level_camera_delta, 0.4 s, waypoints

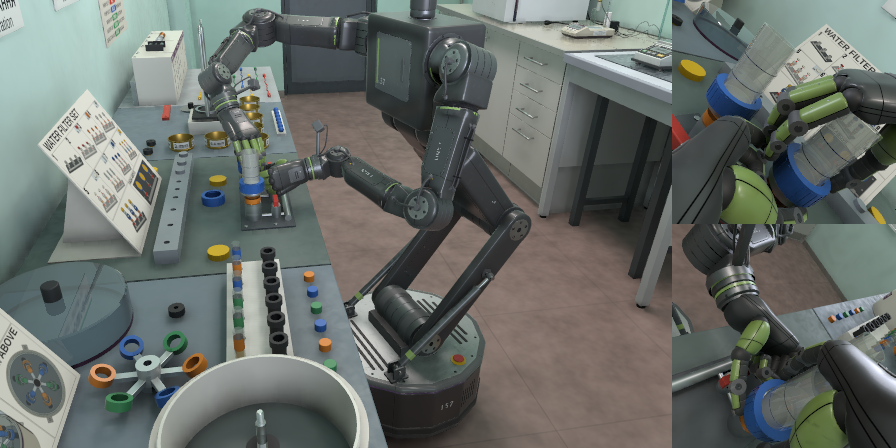R -217 522 1308, 0 100 0, 67 0 -74, 67, tips 15 6 124, 21 88 126, 4 88 125, -12 88 122, -27 89 109. L -210 550 1309, -88 22 43, 44 -1 90, 28, tips 15 -19 124, 15 -79 125, 6 -45 63, -10 -43 56, -22 -42 51. Base. Camera 1409, 0 47 88, 100 -1 0

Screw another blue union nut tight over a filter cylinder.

R503499501501401500501t500500500i500500500m500500500r500500500l500501500 L500500500500500500485t501484497i502518497m500500500r500500500l500500500 B500500500
